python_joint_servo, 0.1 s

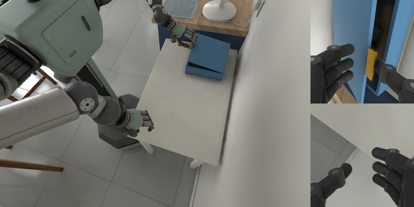R joints 126 43 -124 126 -55 10 115, 476 -150 241, 15 21 -97, 55 79 26, 30, tips 0 -25 145, 23 23 147, 0 23 146, -23 23 147. L joints 94 108 -130 137 -5 -42 88, 438 438 140, 75 14 -65, -64 -12 -76, 29, tips 0 26 146, 23 -21 147, 0 -21 147, -23 -21 147. Torso joints 746. Base. Camera 665 -262 829, -29 34 -89, 87 49 -10
right.servo_j([2.205, 0.759, -2.166, 2.192, -0.960, 0.171, 2.015])
right.gripper.move(0.030)
right.move_thumb(0.000, -0.025, 0.145)
right.move_index(0.023, 0.023, 0.147)
right.move_middle(0.000, 0.023, 0.146)
right.move_ring(-0.023, 0.023, 0.147)
left.servo_j([1.633, 1.877, -2.277, 2.387, -0.089, -0.733, 1.544])
left.gripper.move(0.029)
left.move_thumb(0.000, 0.026, 0.146)
left.move_index(0.023, -0.021, 0.147)
left.move_middle(0.000, -0.021, 0.147)
left.move_ring(-0.023, -0.021, 0.147)
torso.move(0.746)
base.move(0.000, 0.000, 0.000)

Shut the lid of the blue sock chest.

left.servo_j([1.513, 1.797, -2.337, 2.340, 0.156, -0.719, 1.447])
left.gripper.move(0.027)
left.move_thumb(0.000, 0.023, 0.145)
